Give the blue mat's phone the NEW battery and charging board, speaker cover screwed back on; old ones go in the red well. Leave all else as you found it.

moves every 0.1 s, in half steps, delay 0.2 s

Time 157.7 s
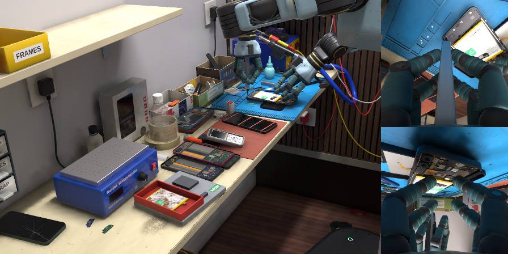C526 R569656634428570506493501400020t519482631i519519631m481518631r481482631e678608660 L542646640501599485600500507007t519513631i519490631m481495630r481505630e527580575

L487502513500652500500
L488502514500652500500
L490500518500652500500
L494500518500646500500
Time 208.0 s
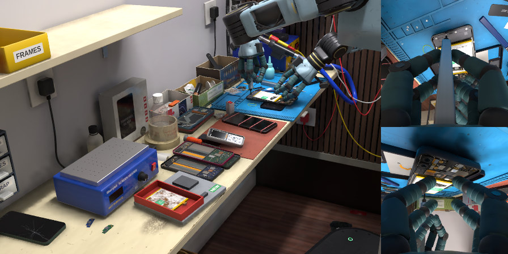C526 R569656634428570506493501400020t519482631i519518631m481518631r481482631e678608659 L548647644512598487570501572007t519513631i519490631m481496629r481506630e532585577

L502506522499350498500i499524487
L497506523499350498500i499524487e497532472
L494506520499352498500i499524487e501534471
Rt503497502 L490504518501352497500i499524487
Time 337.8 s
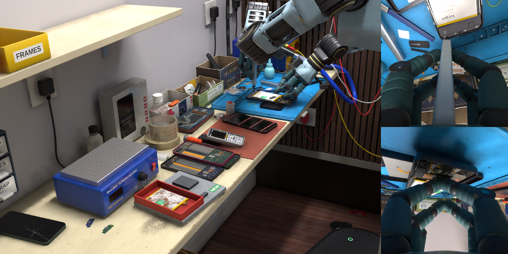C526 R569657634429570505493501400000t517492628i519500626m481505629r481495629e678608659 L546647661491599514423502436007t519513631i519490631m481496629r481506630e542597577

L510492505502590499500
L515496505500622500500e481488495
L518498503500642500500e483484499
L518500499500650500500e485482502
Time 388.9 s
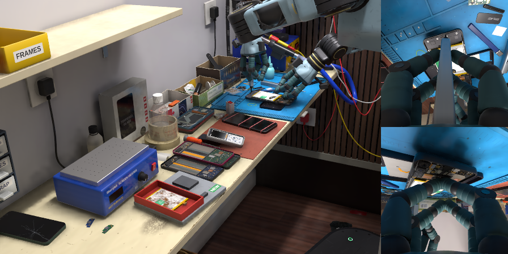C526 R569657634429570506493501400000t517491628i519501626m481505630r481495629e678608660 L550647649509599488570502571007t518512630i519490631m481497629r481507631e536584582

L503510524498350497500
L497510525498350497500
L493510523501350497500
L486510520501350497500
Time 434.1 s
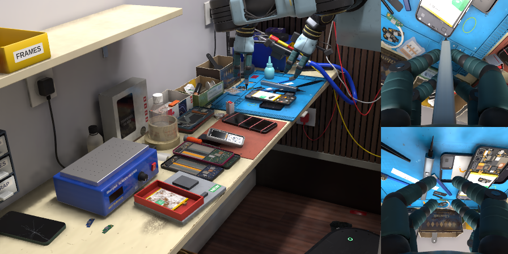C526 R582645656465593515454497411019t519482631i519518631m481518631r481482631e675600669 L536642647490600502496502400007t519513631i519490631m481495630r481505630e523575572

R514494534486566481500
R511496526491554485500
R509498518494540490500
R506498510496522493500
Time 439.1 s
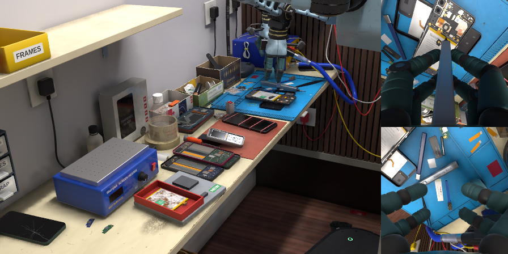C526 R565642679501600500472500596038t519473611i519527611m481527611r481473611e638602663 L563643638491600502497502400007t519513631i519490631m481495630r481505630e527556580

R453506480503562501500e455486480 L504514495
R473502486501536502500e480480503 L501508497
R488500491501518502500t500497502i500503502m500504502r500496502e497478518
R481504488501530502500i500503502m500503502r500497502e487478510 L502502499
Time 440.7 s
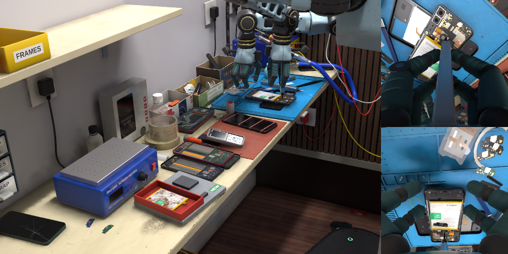C526 R543656654501600501553499585052t519466617i519534617m481534617r481466617e619600649 L565647636491600502504502400007t519513631i519490631m481495630r481505630e528558582

hold
hold
hold
R502500499t500502500i500497500m500497500r500503500
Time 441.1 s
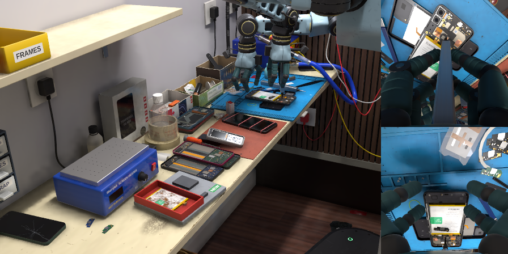C526 R543659653500600500553499585052t519466617i519534617m481534617r481466617e619600649 L565647636492600502504502400007t519513631i519490631m481495630r481505630e528558581

R503502501t500505499i500492498m500492498r500508498
R501506502t500506495i500494495m500494495r500506495 L502506499
R501508502r500504495
R500510500t500503496i500498496m500498496r500502496
R502510499t500502497i500498497m500498497r500502497 L501508497
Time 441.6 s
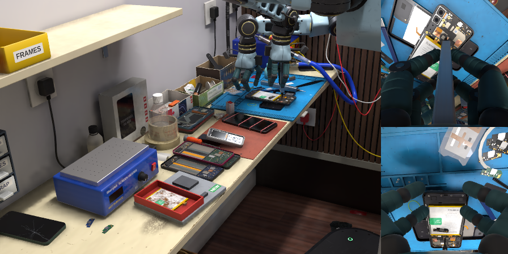C526 R543659653500600500553499585041t519471614i519528614m481528614r481472614e619601649 L565647636492600502504502400007t519513631i519490631m481495630r481505630e528558581

R502512499t500502497i500498497m500498497r500502497
R503512501t500503498i500498498m500498498r500502498
R501512502t500503498i500497498m500497498r500503498
R501510502t500501499i500498499m500498499r500502499
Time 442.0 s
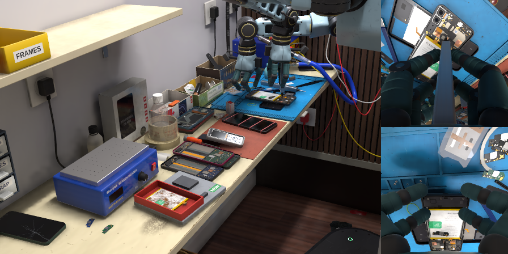C526 R543661653500600500553499585035t519474610i519526610m481526610r481474610e619601648 L565647636492600502504502400007t519513631i519490631m481495630r481505630e528558581

Rt500504498i500493497m500493497r500507497
R500504500t500502500i500498499m500498499r500502499
Rt500505498i500494497m500494497r500506497
Rt500499501i500502501m500502501r500499501
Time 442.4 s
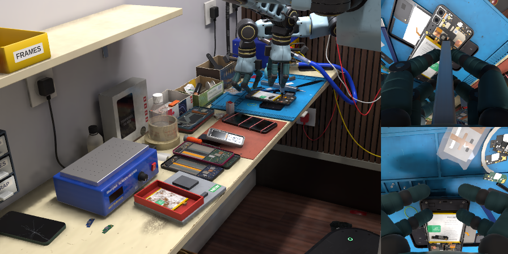C526 R543663654500600500553499585027t519478608i519521608m481521608r481478608e619601648 L565647636492600502504502400007t519513631i519490631m481495630r481505630e528558581

hold
Rr500497502
hold
hold
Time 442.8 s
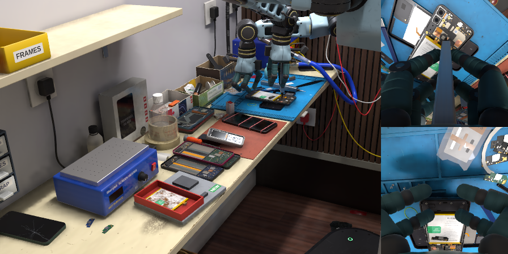C526 R543663654500600500553499585028t519478609i519522609m481522609r481478609e619601648 L565647636492600502504502400007t519513631i519490631m481495630r481505630e528558581

R503500501
R502504499
R503506498
R503508498
R503506498
R503506498
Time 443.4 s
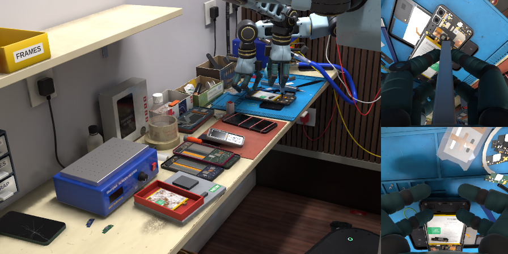C526 R543664654500600500553499585029t519478609i519523609m481523609r481478609e619601648 L565647636492600502504502400007t519513631i519490631m481495630r481505630e528558581

R505502497500498500500
R507502496
R507500496
R507500496
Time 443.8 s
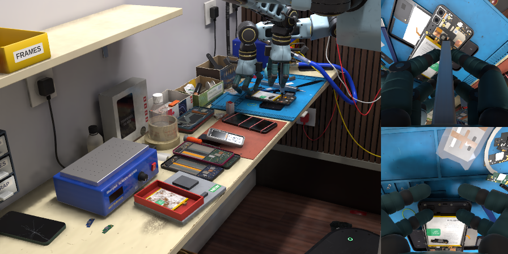C526 R544665653500600500553499585029t519478609i519523609m481523609r481478609e619602648 L565647636492600502504502400007t519513631i519490631m481495630r481505630e528558581

R507498496
hold
R505498497
hold
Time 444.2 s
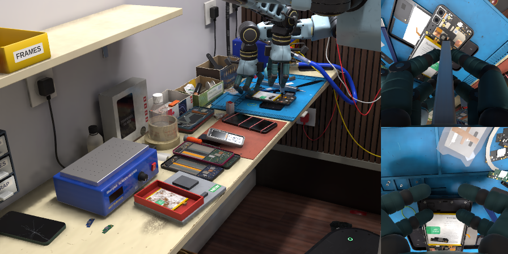C526 R545665653500600500552500585029t519478609i519523609m481523609r481477609e620602648 L565647636492600502504502400007t519513631i519490631m481495630r481505630e528558581

R503494498
R503490501
R500488500
R500488500
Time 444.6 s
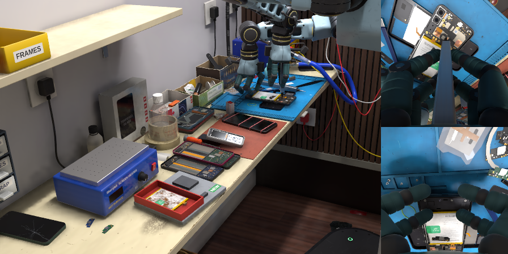C526 R545664652500600500552499585029t519478609i519523609m481523609r481477609e621603648 L565647636492600502504502400007t519513631i519490631m481495630r481505630e528558581

hold
hold
hold
Li501526485
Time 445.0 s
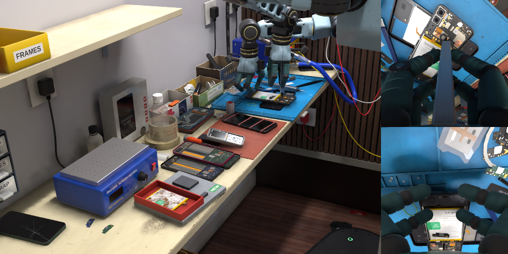C526 R545663653500600500552499585029t519478609i519523609m481523609r481477609e621602648 L565647636492600502504502400007t519513631i519490631m481495630r481505630e528558581

hold
Li501526485
L501506497i501526485
R500498500 L501502497i501526485
R500496500 L506496494i501526485
L514488489i501526485
R502494499 L532482480i501526485
R503492498 L554478469i501526485
R507492496501500502500 L573480458i501526485
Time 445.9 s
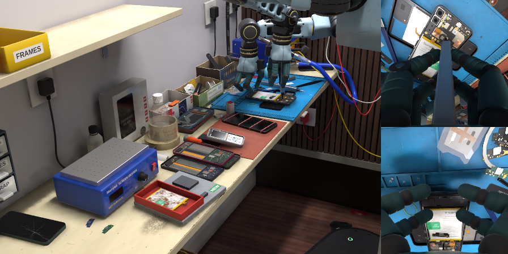C526 R545663653500600500552500585029t519478609i519523609m481523609r481477609e621602649 L565647636492600502504502400007t519513631i519490631m481495630r481505630e528558581

R512494493502500503500 L583482452i501526485
R519496489504500507500 L578486455i501526485
R527498483506500510500 L562490463i501526485
R534500479507500512500 L540494473i501526485
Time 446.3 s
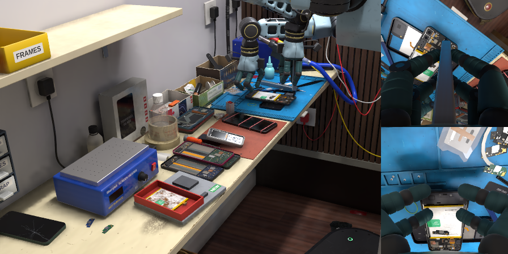C526 R545662652500600501552499585029t519477609i519523609m481523609r481477609e622603649 L575644630491600502504502400007t519513631i519490631m481495630r481505630e530555583

R538500474508500514500 L521498485i502526485
R538502474508500514500 Li502526485
R537502475507500512500 Li502526485
R531504481506500510500 Li502526485
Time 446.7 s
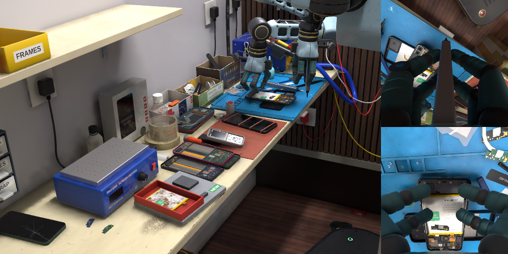C526 R550661650493600505552499585029t519477609i519523609m481523609r481477609e630608651 L584642625491600502504502400007t519513631i519490631m481495630r481505630e532555585

R522508486504500507500 Li502526485
R514510492 Li502526485
R507510496 Li502526485
Li502526485
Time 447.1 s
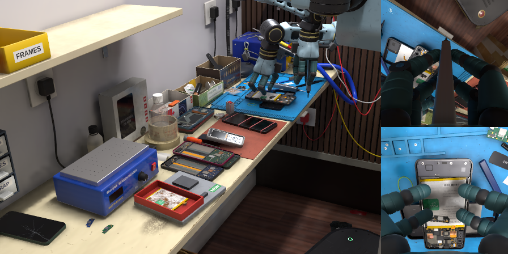C526 R555662647486599509553500585029t519477609i519523609m481523609r481477609e638612651 L584643625491600502504502400007t519513631i519490631m481495630r481505630e532555585

Li502526485
Li502526485
R501500497 Li502526485
Li502526485
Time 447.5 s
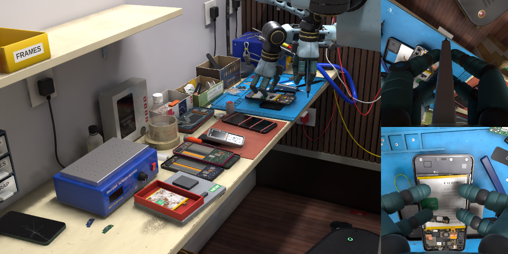C526 R556663646486599509553500585029t519477609i519523609m481523609r481477609e639612651 L584643625491600501504502400007t519513631i519490631m481495630r481505630e532555585

Li502526485
Li502526485
R502500499 Li502526485
R502504499 Li502526485
R502506499e499496505 Li502526485
R501508497 Li502526485
R502506499501502502500 Li502526485
Li502526485
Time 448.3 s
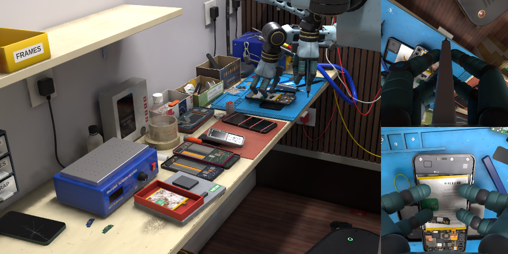C526 R556664646486599509553500585029t519477609i519523609m481523609r481477609e639612651 L584643625491600501504502400007t519513631i519490631m481495630r481505630e532555585

R502506499500504500500 Li502526485
R502504499500506500500m500500501 Li502526485
R502504499502506499500 Li502526485
Li502526485
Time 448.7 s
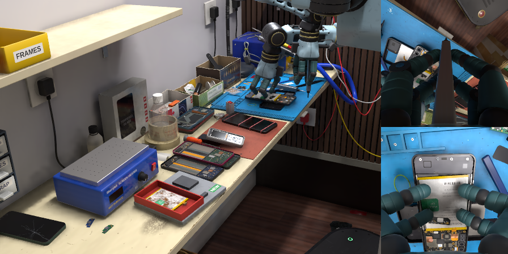C526 R556664646486599509554500584029t519477609i519523609m481523608r481478608e639612651 L584643625491600502504502400007t519513631i519490631m481495630r481505630e532555585

R502504499501504502500 Li502526485
Rm500500502 Li502526485
Rr500499502 Li502526485
Li502526485
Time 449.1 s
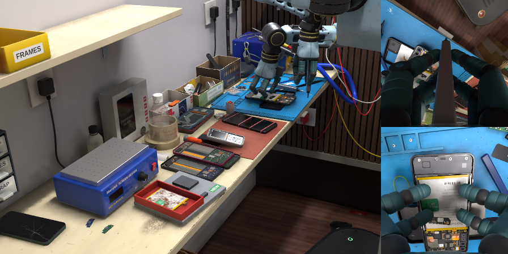C526 R556664646486599510556499583029t519477609i519523609m481523608r481478608e639612651 L584643625491600502504502400007t519513631i519490631m481495630r481505630e532555585

Rm500500502 Li502526485
Li502526485
Li502526485
Li502526485
Li502526485
Rr500499502 Li502526485
Rm500501502 Li502526485
R502506499500502500500 Li502526485
R502508499 Li502526485
R502512499 Li502526485
R503514501 Li502526485
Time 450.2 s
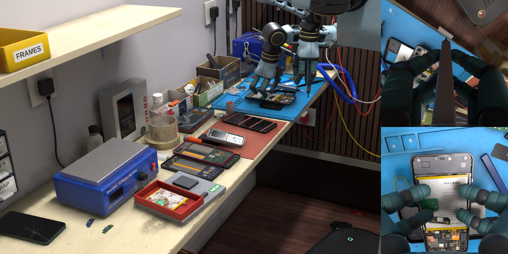C526 R556664646486599510556500583029t519477609i519523609m481522609r481478609e639612651 L584643625491600502504502400007t519513631i519490631m481495630r481505630e532555585

R503518501 Li502526485
R503520501 Li502526485
R503520501 Li502526485
R503520501503502501500m500501503 Li502526485
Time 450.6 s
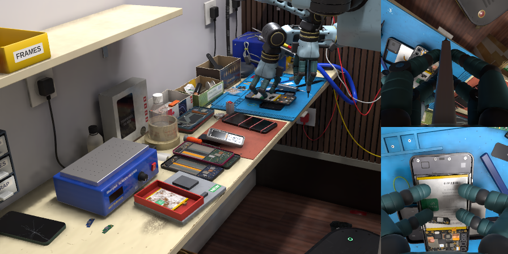C526 R556664646486599509557500582029t519477609i519523609m481522609r481477609e639612651 L584643625491600502504502400007t519513631i519490631m481495630r481505630e532555585

Li502526485
Rm500502504r500499503 Li502526485
Rr500499504 Li502526485
Li502526485
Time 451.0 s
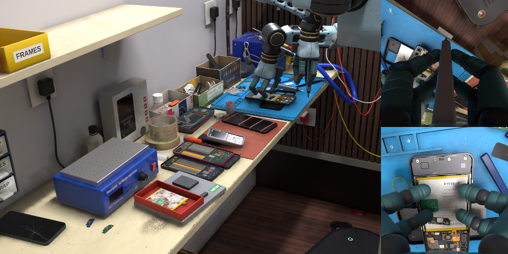C526 R556665646487599510557499582029t519477609i519523609m481522608r481477608e638612651 L584643625491600502504502400007t519513631i519490631m481495630r481505630e532555585

Rm500502505 Li502526485
Li502526485
Li502526485
Rm500502505r500499505 Li502526485
Li502526485
Li502526485
Rm500502505r500499505 Li502526485
Li502526485
Li502526485
Rm500503505 Li503526485
Li503526485
R504518500 Li503526485
R504514500r500498504 Li503526485
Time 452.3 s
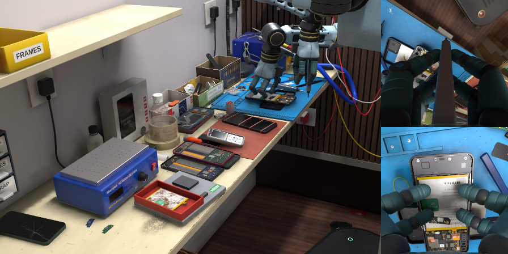C526 R556664646487599510557500582029t519477609i519523609m481522609r481478609e638612651 L584643625491600502504502400007t519513631i519490631m481495630r481505630e532555585

R503510501 Li503526485
R503506501501500502500 Li503526485
R503500501501496502500 Li503526485
R503494501501494502500r500497503 Li503526485
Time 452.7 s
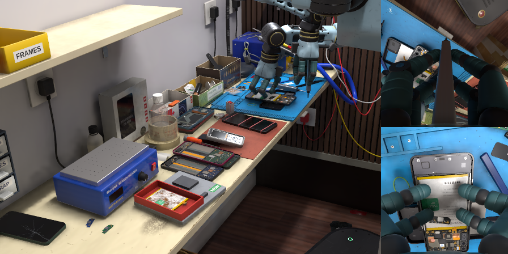C526 R556664646487599510557499582029t519477609i519523609m481522610r481478610e638612651 L584643625491600502504502400007t519513631i519490631m481495630r481505630e532555585

R503490501501492502500 Li503526485
R502488499501492502500m500503502 Li503526485
R502490499m500502500r500500498 Li503526485
R501492497501496502500m500499497r500502497 Li503526485
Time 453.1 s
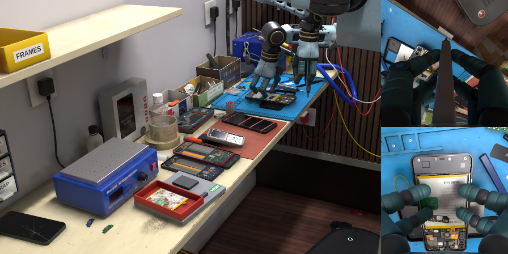C526 R556663646487599509555500583029t519477609i519523609m481523612r481476612e639612651 L584643625491600501504502400007t519513631i519490631m481495630r481505630e532555585

Rm500498496r500502497 Lt499485493i503526485
Li503526485
Li503526485
Li503526485
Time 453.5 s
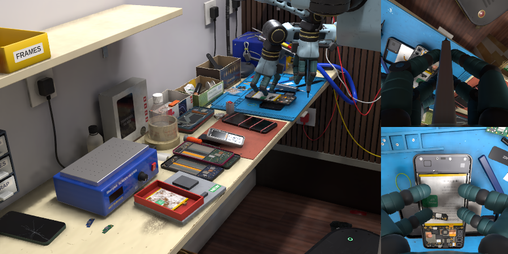C526 R556662646486599509553500585029t519477609i519523609m481524611r481477610e639612652 L584642625491600502504502400007t519513631i519490631m481495630r481505630e532555585

R500500500t500498501i500502501m500502500r500497500 Lt500485494i503526485
R497500502499500498500 Li503526485
R487498506498500497500t500496502i500504502m500503502r500496502 Li503526485
R480498510496500493500r500498501 L500498500i502526485
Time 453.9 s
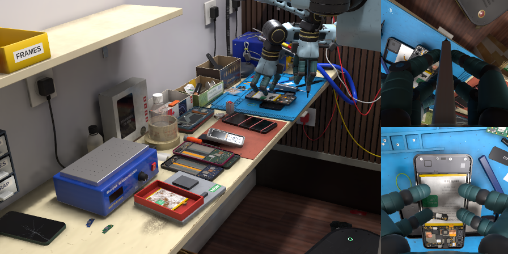C526 R556662646486599509553500585031t519477609i519523609m481524609r481476610e639612652 L584643625491600501504502400007t518513631i519490631m481495630r481505630e532555585

R473496514495500491500t500497502i500504502m500504502r500497502 L490500503i502526485
R470494516494500490500i500502502m500503502 L477500512i502526485
R468492517494500490500t500495504i500505504m500506504r500495504 L460502522i502526485
R466492518494500490500 L443502533i502526485
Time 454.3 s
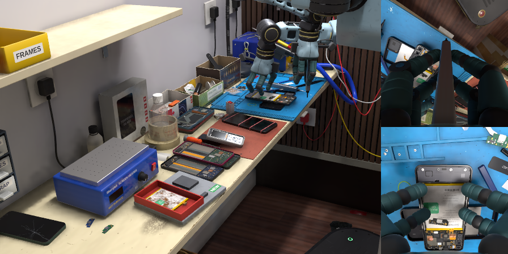C526 R552662648490599507553500585038t519473612i519527611m481527611r481473611e635610651 L583643625491600501504502400007t518513631i519490631m481495630r481505630e532555585

R468492520494500490500t500494505i500507505m500506505r500493505 L432502539502500499500i502526485
R469494519494502490500 L428502544i502525485
R473496517495502491500t500497502m500503502 L435506540i502525485
R477500512496500493500 L447510532i502526485
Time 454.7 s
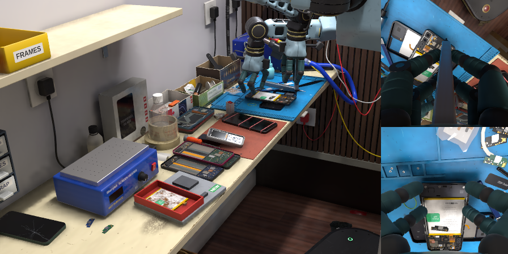C526 R547661652496600503553500585050t519467617i519533616m481533616r481468616e627606650 L574643631492600502504502400007t518513631i519490631m481495630r481505630e529555583

R484502508 L465516519i502526485
R492504502 L483520510i502525485
L495520503i502525485
R502502499 L502520499i502525485
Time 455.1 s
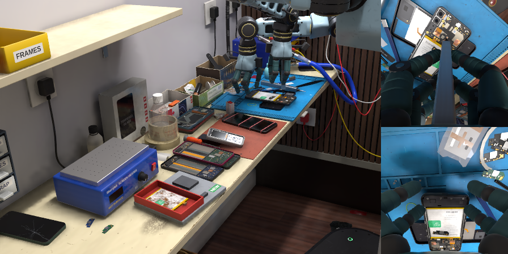C526 R543661654500600500553500585054t519465618i519535617m481534617r481465617e620601648 L565645636492600502504502400007t518513631i519490631m481495630r481505630e527557581

L503516498i502525485
L501512497i502525485
R502500499 L501512497i501525485
Li501525485
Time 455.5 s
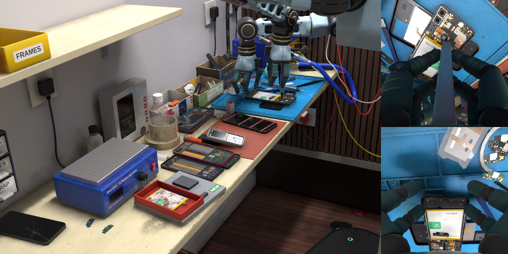C526 R543661654500600500553500585054t519465618i519535617m481534617r481465617e619601648 L565647637492600502504502400007t518513631i519490631m481495630r481505630e528558581

Li501525486
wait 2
R502500499
hold
R503502501
hold
R501502502
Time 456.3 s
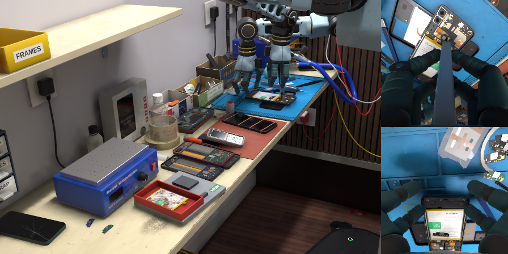C526 R543662654500600500553500585054t519465618i519535617m481534617r481465617e619601648 L565648637493600502504503400007t518513631i519490631m481495630r481505630e527559581

R501502502
hold
hold
R502500499
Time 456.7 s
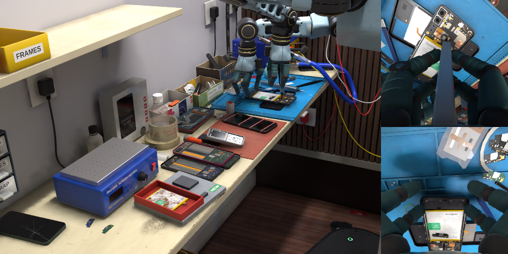C526 R543662654500600500553500585054t519465618i519535617m481534617r481465617e619601648 L565648637493600502504503400007t518513631i519490631m481495630r481505630e527559581

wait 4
R502502499
R502504499
R502508499
R502510499
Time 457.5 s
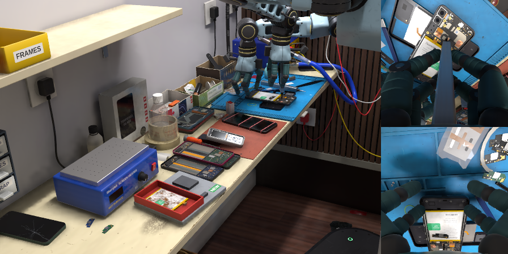C526 R543662654500600500553500585054t519465618i519535617m481534617r481465617e619601648 L565648637493600502504503400007t518513631i519490631m481495630r481505630e527559581

R502510499
R500510500
hold
Rt500501500i500499500r500499501
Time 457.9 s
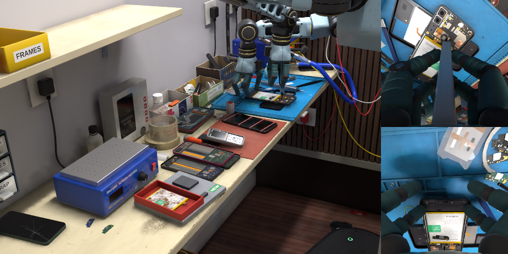C526 R543663653500600500553500585054t519465618i519535617m481534617r481466617e619601648 L565648636493600502504503400007t518513631i519490631m481495630r481505630e527559581

R503510501m500499500
Rr500501500
Rt500503499i500495499m500495499r500505499
R501512502t500505499i500491498m500491498r500509498
Rt500508498i500488496m500487497r500513496
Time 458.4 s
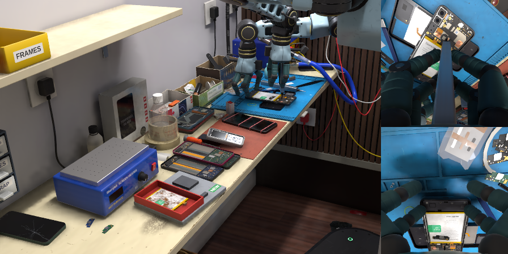C526 R543663653500600500553500585052t519466618i519534618m481535617r481467616e619601647 L565648636493600502504503400007t518513631i519490631m481495630r481505630e527559581

R503510501t500504499i500493498m500490498r500511497 Lt501484493i499525486
Rt500504499i500494498m500487497r500513496
Rt500499500i500501500m500490498r500510497
Rt500500499i500499500m500488497r500512496
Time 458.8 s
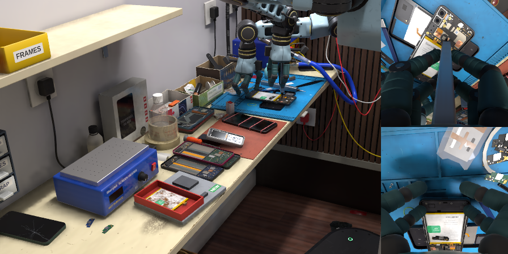C526 R543664654501600500553499585035t519473616i519524615m481534617r481467616e618601647 L565648636493600502504503400007t518513631i519490631m481495630r481505630e527559581

R503512501500500500500
Li499525486
Ri500501500m500489497 Li499525486
Rt500497499i500508500m500496497r500503498 Li499525486
Rr500504497 Li499525486
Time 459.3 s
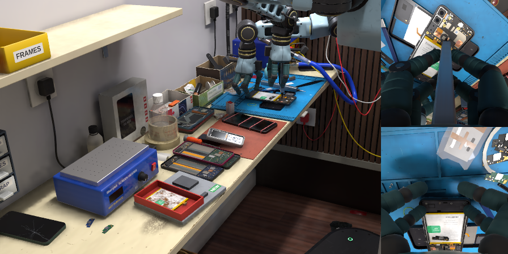C526 R543664654501600500553499585033t519473615i519523614m481534617r481467616e618601647 L565648636493600502504503400006t518513631i519490631m481495630r481505630e527559581

Rm500495496 Li499525486
Rm500494496r500505497 Li499525486
Rm500494495r500505496 Li499525486
Rm500493494r500506495 Li499525486
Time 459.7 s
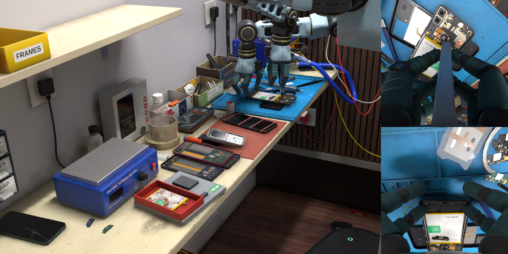C526 R543664654501600500553499585043t519470614i519529615m481534616r481467616e618601647 L565648636493600502504503400006t518513631i519490631m481495630r481505630e527559581

Li499525486
Rm500492493r500507494 Li499525486
Rr500508494 Li499525486
Rm500491492 Li499525486
